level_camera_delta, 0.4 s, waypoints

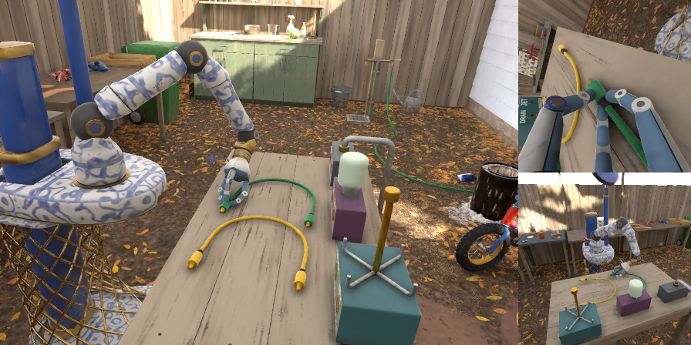R -79 590 1010, -22 58 -78, 16 81 56, 17, tips 0 -23 148, 13 3 147, -13 3 147. Base. Camera 607, 1 44 90, 100 -3 0

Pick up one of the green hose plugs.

R503479512500480500485t500503499i482497492m518496492 B500500500
